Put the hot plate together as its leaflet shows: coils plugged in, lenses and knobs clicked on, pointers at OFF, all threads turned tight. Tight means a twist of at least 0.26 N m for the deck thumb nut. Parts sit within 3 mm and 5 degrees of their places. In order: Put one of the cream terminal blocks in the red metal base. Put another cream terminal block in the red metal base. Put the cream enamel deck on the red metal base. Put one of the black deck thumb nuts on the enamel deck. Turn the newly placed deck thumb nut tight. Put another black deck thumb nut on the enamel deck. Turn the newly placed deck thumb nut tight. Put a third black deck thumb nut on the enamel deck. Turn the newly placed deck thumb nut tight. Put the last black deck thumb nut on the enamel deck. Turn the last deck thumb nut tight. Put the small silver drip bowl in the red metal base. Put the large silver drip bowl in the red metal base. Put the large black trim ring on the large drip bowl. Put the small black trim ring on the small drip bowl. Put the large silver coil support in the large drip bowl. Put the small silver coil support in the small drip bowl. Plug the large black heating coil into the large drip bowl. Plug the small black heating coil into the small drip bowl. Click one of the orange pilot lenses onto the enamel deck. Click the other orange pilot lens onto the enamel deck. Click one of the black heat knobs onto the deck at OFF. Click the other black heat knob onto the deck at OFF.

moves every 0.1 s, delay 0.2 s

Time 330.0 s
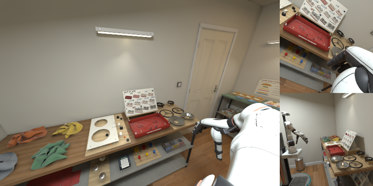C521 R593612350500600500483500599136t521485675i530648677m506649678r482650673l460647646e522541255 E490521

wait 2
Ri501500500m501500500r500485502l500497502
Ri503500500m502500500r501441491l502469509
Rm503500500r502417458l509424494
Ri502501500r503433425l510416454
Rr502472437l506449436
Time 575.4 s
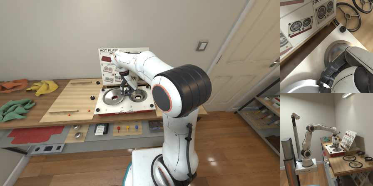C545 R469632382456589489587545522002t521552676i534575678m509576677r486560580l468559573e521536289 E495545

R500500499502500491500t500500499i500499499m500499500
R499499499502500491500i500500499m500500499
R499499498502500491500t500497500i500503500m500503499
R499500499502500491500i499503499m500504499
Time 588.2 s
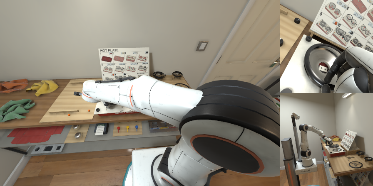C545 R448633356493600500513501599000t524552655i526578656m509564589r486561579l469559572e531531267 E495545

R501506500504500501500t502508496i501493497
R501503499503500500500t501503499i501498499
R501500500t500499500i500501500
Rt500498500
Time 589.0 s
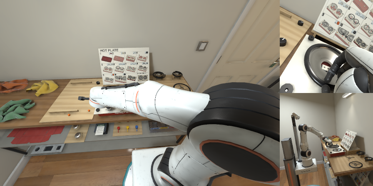C545 R448638356489599504510497599001t524550655i526580656m509564589r486561579l469559572e533531266 E495545

Ri499506500m500499508r500499506l500498504
Rm500500509r500495506l502496505
Rm500500503r500496506l501498505
Rm500500503r500499507
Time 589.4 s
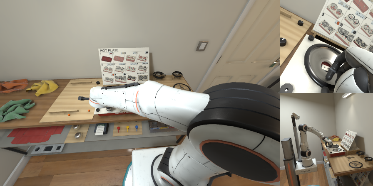C545 R448638356489599504510497599010t524545655i525589656m509563597r486560585l469557577e533531266 E495545

Rm500500503l501500502
Rr500500503l501500502
Rm500500503l501500503
Rm500500503r500500501
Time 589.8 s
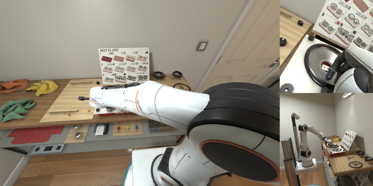C545 R448638356489599504510497599010t524544655i525589656m509562602r486557593l470555582e533531266 E495545

Rl500500502
R502499500m500500502
hold
hold
hold
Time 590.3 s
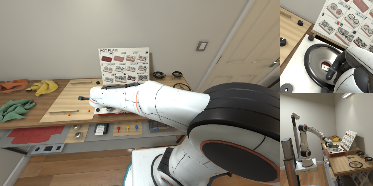C545 R448638356489599504510497600010t524544655i525589656m509562605r486557594l470555585e533531266 E495545

R502487499
R505475500t501498500i500502500
R521474505
R538483511499500499500t500498500
R549490513499501499500
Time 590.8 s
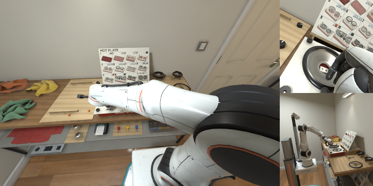C545 R450631356489599504510497599011t525543655i525590656m509562605r486557594l470555585e538531262 E495545

R553494514
R553496514500501498500
R554497514
R554498514500501498500
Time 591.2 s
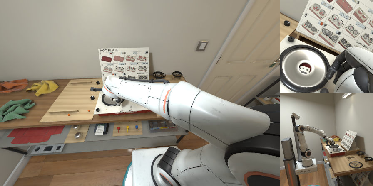C545 R471627362490599503510498599013t524542655i525591656m509562606r486557594l470555585e545532253 E495545

R553498514500501498500
R554499514
R554500514500501498500
R553500514500501497500
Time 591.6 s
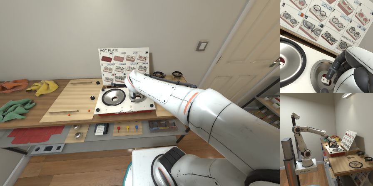C545 R494626369491600502511499599013t524542655i525591656m509562606r486557594l470555585e545534244 E495545

R554500514
R554500514
R554499514500501498500
R553499514500502497500
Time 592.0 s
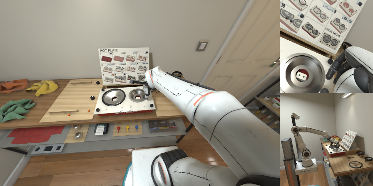C545 R514626374493600502511499599013t524542655i525591656m509562606r486557594l470555585e540534242 E495545

R554500515
R554501515
R555500515500501498500
R554501514500501497500
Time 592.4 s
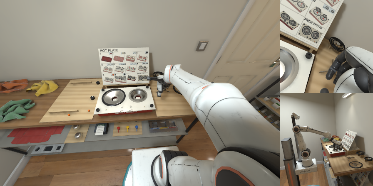C545 R541626381495600501513499599013t524542655i525591656m509562606r486557594l470555585e534532250 E495545

R553503514
R553507514500501498500
R552510514500501498500
R552514514500501497500
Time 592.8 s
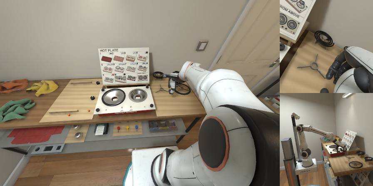C545 R564627387496600501513500599013t524542655i525591656m509562606r486557594l470555585e535531262 E495545

R550517513
R548521513
R546523512500501498500
R539522510
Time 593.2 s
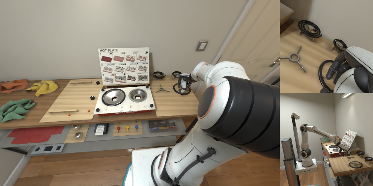C545 R584632392498600500514500599013t524542655i525591656m509562606r486557594l470555585e541532273 E495545

R529518508501501498500
R515510504
R504503501
hold
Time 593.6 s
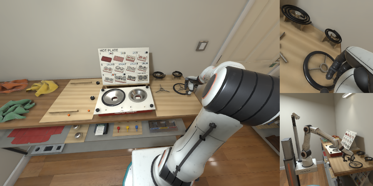C545 R603642397499600499515501599013t524542655i525591656m509562606r486557594l470555585e551535286 E495545

hold
hold
hold
R497499500
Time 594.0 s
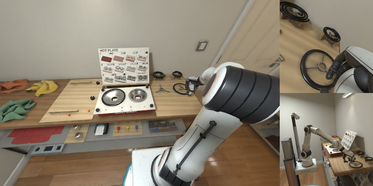C545 R603643397500600500515500599013t524542655i525591656m509562606r486557594l470555585e551535286 E495545

hold
hold
hold
R499508501
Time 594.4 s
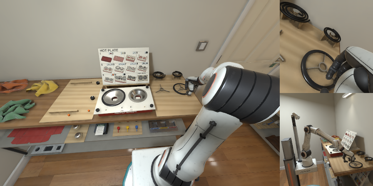C545 R602643397500600500515500599013t524542655i525591656m509562606r486557594l470555585e550535285 E495545

R498516503
R497519502
R498516501500500499500
R499515500
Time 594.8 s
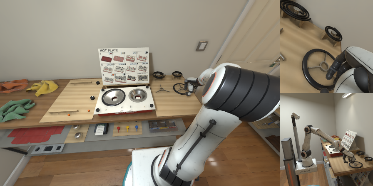C545 R602647398500600500515500599013t524542655i525591656m509562606r486557594l470555585e552536288 E495545

R499514499
R500507499
hold
hold
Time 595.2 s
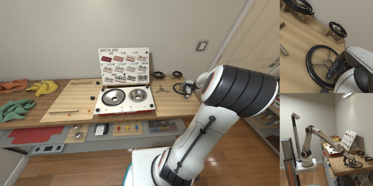C545 R602654398501600499515500599013t524542655i525591656m509562606r486557594l470555585e553537290 E495545

Rt500504500i500498501
Rt500506500i500496501
Ri500496500
Rt500503500i500495500
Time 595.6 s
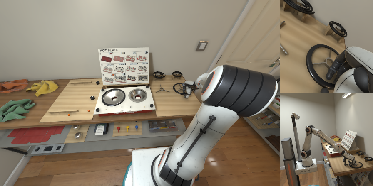C545 R602654399501600500515500599009t524545655i525589657m509562606r486557594l470555585e553537290 E495545

Rt500502500i501495500
Rt500502500
Rt500503500i500495500
Rt500503500i500496501
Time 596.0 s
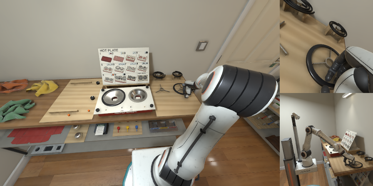C545 R602654398501600500515500599003t524549655i526584656m509562605r486557594l470555585e553537290 E495545

Rt500504500i500496501
Rt500499500i500500501
R499501499t500502498i500498498m500500499r500500498l500500499
Rt501505497i501495497m500499495r500500496l501500496
R499499499t501508496i501493496r500500496l501501496
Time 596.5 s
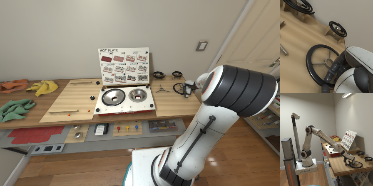C545 R602654399501600500515500599000t524551655i526580657m509562605r486557594l470555585e553537290 E495545

R499488499t501507497m500500495r500500496l501501496
R498476499t501508497i501493497m500500495r500500496l501501496
R488466496r500500496
R476462491m500500496r500501496l500501497
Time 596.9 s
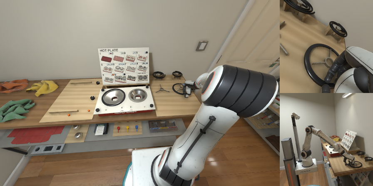C545 R601651398501600500515500599000t524552654i526579655m509562599r486557589l470556580e551536288 E495545

R466462488500501500500m500500496r500501496l500501497
R461466487
R457473485t502508496m500500496r499501496l500501497
R454479484
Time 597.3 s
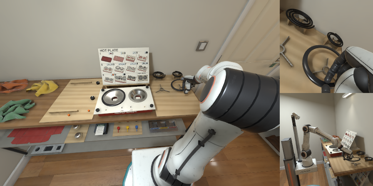C545 R590635395502600501516499599000t524552655i526578656m509562594r486558584l470558575e542532275 E495545

R453486484499501501500m500501497r499502498l500501498
R452492484
R451497483m500502499r500502499
R450499483499500501500
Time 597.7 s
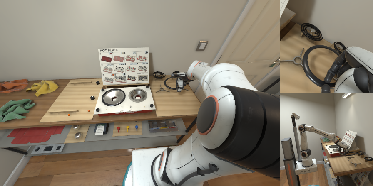C545 R573627389502600501517499599000t524552654i526578656m510562590r486559580l469559573e536531264 E495545

R450500483
R451500483499500501500
R450500483
R450500483499501501500
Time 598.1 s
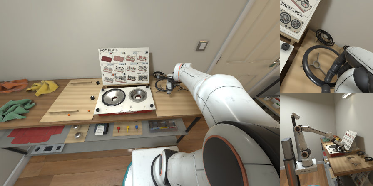C545 R551626382502600501518499598000t524552654i526578656m510564589r486560580l469559572e534532251 E495545

R449501483
R450501483
R451503484
R450505484499500502500
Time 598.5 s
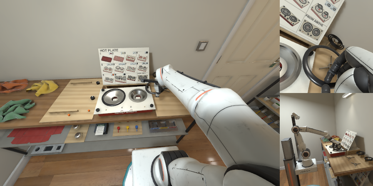C545 R530626375502600501519499598000t524552654i526578656m510564589r486560580l469559572e538534242 E495545

R450508484
R453509484499500501500
R462509487
R472508490
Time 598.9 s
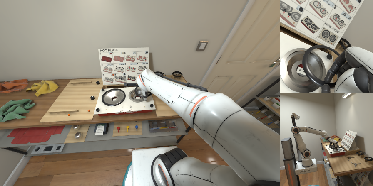C545 R505629367502600501519499598000t524552654i526578656m510564589r486560580l469559572e546534245 E495545

R484505494499500502500
hold
hold
R501500500
